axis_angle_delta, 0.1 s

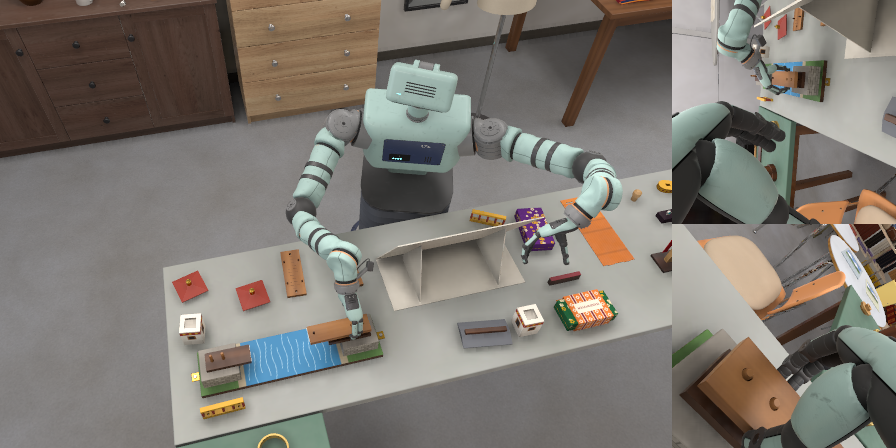R 706 -139 100, 2 -8 -100, 93 36 -1, 45, tips 13 10 105, 18 67 105, 3 67 106. L 606 318 334, 53 4 -85, 1 100 6, 81, tips 12 9 104, 18 -87 104, 4 -88 105. Base. Camera 1451 -109 1445, -63 -6 -78, -10 99 0

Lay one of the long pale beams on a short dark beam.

right position: 0.0 0.0 -0.6; gripper: 2.9; thumb: 0.1 2.3 -0.4; index: 0.0 -1.3 -0.2; middle: 0.0 -0.8 -0.2
left position: 0.0 0.0 0.0; thumb: 0.0 0.0 0.0; index: 0.0 -0.1 0.0; middle: 0.0 0.0 0.0
base: 0.0 0.0 0.0
